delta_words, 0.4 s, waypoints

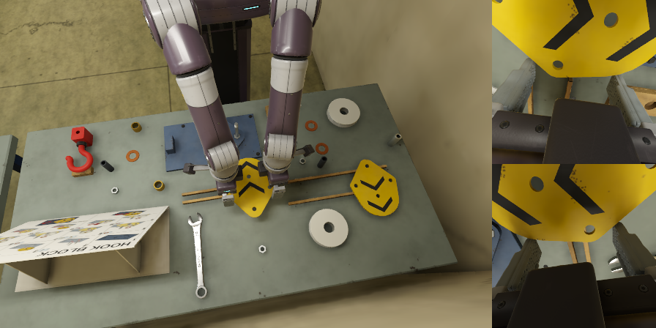R -61 756 256, -3 100 1, 16 1 -99, 94. L 77 756 279, 2 100 0, -16 0 99, 94. Base. Camera 816, 0 92 40, 100 0 0

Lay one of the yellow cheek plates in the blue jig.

R left 3 up 56 away 42 tipright 1 L left 17 up 56 away 41 tipnear 1 tipleft 1 B500500500
